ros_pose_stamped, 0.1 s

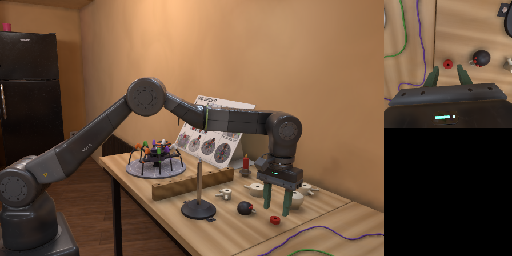R 623 -442 47, 0 0 -100, -21 98 0, 46. Base. Camera 20 -908 427, 55 81 -22, 83 -56 2
pose: {position: {x: 0.6225, y: -0.4415, z: 0.0470}, orientation: {x: 0.103, y: -0.995, z: 0.000, w: 0.001}}
gripper: {position: 0.0455}
base: {forward: 0.0000, left: 0.0000, turn_left: 0.000}

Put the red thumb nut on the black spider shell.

pose: {position: {x: 0.6224, y: -0.4418, z: 0.0354}, orientation: {x: 0.104, y: -0.995, z: 0.000, w: 0.000}}
